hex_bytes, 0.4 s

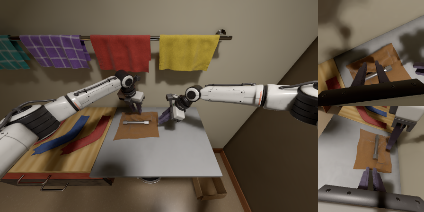R 11 469 399, -53 84 16, 0 -18 98, 14. L -138 467 478, 5 97 24, 96 3 -28, 32. Base. Head 0 42. Camera 1300, 0 67 74, 100 0 0

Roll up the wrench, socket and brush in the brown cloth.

7E377E7F2876833845E9E80C89581F873795567B6C800800800800800
